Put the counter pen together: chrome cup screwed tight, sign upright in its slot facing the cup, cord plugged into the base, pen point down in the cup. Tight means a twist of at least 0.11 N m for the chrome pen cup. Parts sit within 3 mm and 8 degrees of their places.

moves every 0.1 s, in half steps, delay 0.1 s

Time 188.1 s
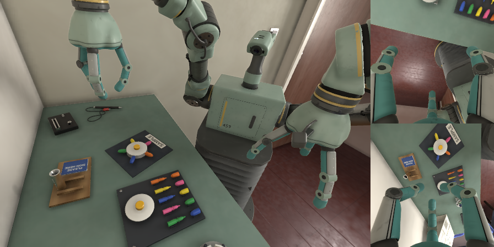C535 R461546337500600501593500463038t500473647i523513646m477513646e512514378 L566569312500600501405500533142t500582647i571459647m429459647e632532325

hold
hold
hold
hold
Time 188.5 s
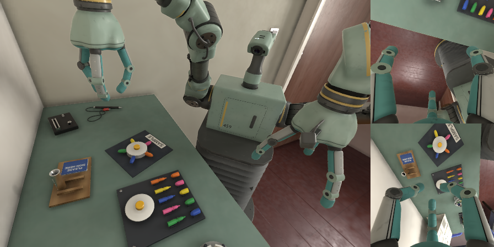C535 R461545338500600500593500464038t500473647i523513646m477513646e512514378 L566568312500600500405500532142t500582647i571459647m429459647e632532325

hold
hold
hold
hold
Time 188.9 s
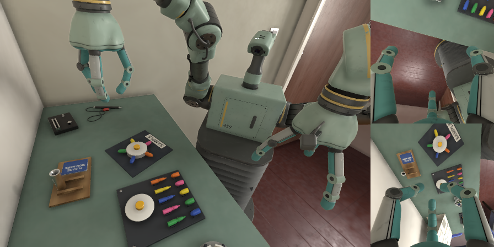C535 R461546337500600501593500464038t500473647i523513646m477513646e512514378 L566569312500600500405500532142t500582647i571459647m429459647e632532325

E490500
E465500
E430500
E398500
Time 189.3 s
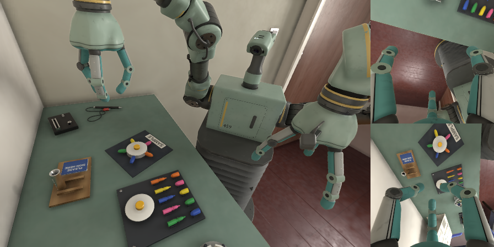C535 R461546337500600500593500464038t500473647i523513646m477513646e512514378 L566569312500600500405500532142t500582647i571459647m429459647e632532325

E378500
E378500
E397500
E432500
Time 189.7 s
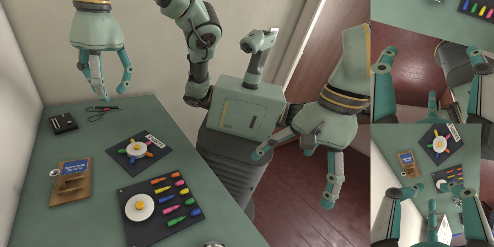C535 R461546337500600500593500464038t500473647i523513646m477513646e512514378 L566569312500600500405500532142t500582647i571459647m429459647e632532325

hold
hold
hold
hold
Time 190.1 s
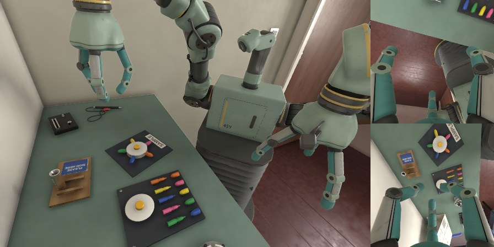C535 R461546337500600500593500464038t500473647i523513646m477513646e512514378 L566569312500600500405500532142t500582647i571459647m429459647e632532325

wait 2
R490514499500502500500
R477530494
R456556487500506500500
R439576480500508500500
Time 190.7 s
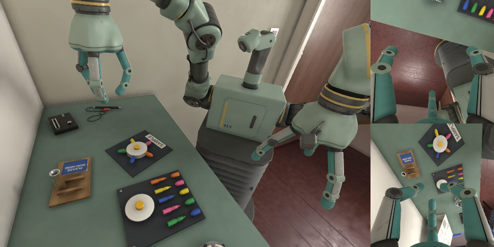C535 R458549336500600501593500463038t500473647i523513646m477513646e511516376 L566569312500600500405500532142t500582647i571459647m429459647e632532325

R426592475500510500500
R418602473500510500500
R414606473497510501500
R414608473497510501500e431566460
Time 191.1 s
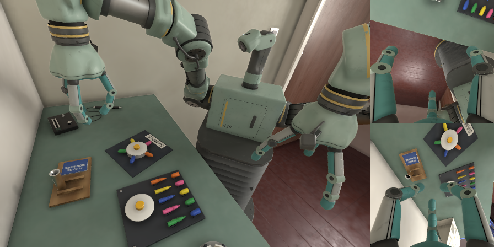C535 R445565332501600501591500458038t500473647i523513646m477513646e503524368 L566569312500600500405500532142t500582647i571459647m429459647e632532325

R414608473497512501500e425570465
R416606474499512502500e420574469
R420600473500510500500
R428590476499510502500
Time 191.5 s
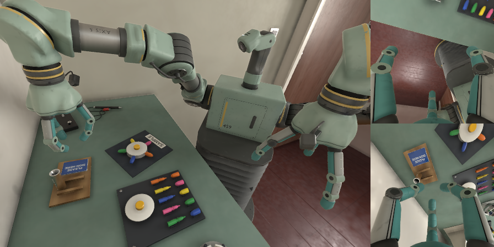C535 R433580328500600500588500453038t500473647i523513646m477513646e491535363 L566569312500600500405500532142t500582647i571459647m429459647e632532325

R445570482
R460550489497506501500
R478528495
R490512499
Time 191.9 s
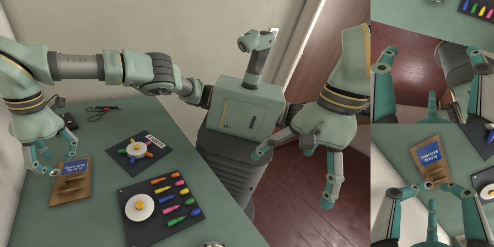C535 R424592325500600500586500449038t500473647i523513646m477513646e483543362 L566569312500600500405500532142t500582647i571459647m429459647e632532325

hold
hold
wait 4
R506496502
hold
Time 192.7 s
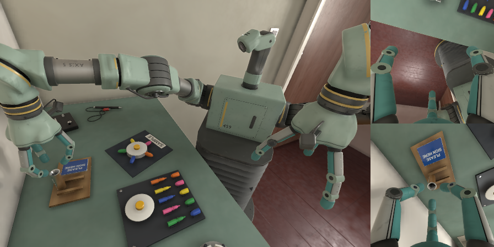C535 R423593324500600500586500449038t500473647i523513646m477513646e483543362 L566569312500600500405500532142t500582647i571459647m429459647e632532325

hold
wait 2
R502512501
R502528501502500501500
R502540501
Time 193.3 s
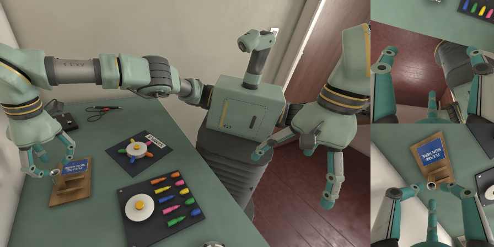C535 R423595324500600500586500449038t500473647i523513646m477513646e483544361 L566569312500600500405500532142t500582647i571459647m429459647e632532325

R502542501
R502538501
R503534503
R503522503
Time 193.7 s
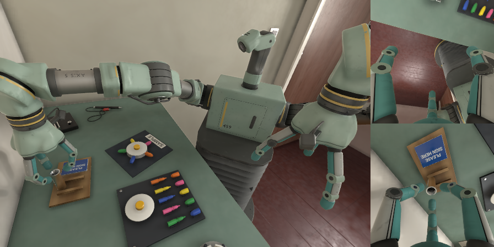C535 R423601324500600501586500449038t500473647i523513646m477513646e485547359 L566569312500600500405500532142t500582647i571459647m429459647e632532325

R503512503
hold
hold
hold
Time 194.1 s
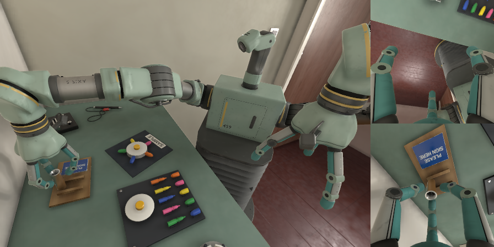C535 R423604324500600500586500449038t500473647i523513646m477513646e485547358 L566569312500600500405500532142t500582647i571459647m429459647e632532325

R501498503t500504500i497498500m503498500
Rt500505500i496498500m504498500
Rt500505500i496498500m504498500
Rt500505500i496498500m504498500
Rt500505500i496498500m504498500
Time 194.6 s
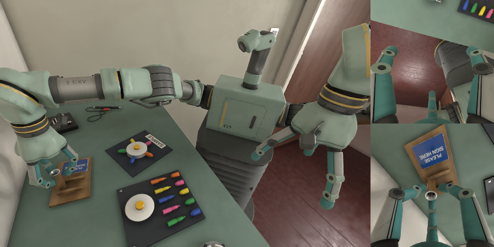C535 R423604324500600501586500449027t500479647i519511647m481511647e485547358 L566569312500600500405500532142t500582647i571459647m429459647e632532325

Rt500505500i496497500m504497500
Rt500505500i496497500m504497500
Rt500505500i496497500m504497500
Rt500502499i497499499m503498499
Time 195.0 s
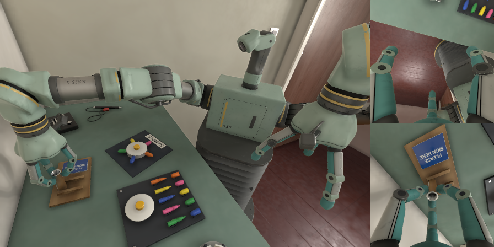C535 R423604324500600501586500449019t500483647i516509647m484509647e485547358 L566569312500600500405500532142t500582647i571459647m429459647e632532325

Rt500506496i492495495m509495495
Rt500511494i486492492m514492492
Rt500512494i485492491m515491491
Ri486492492
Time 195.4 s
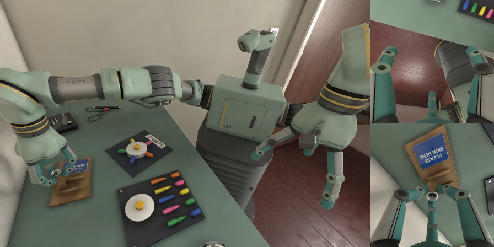C535 R423604324500600501586500449016t500484646i514508646m485508646e485548358 L566569312500600500405500532142t500582647i571459647m429459647e632532325

Rm515492492
hold
hold
R507476504
R509456509500502500500
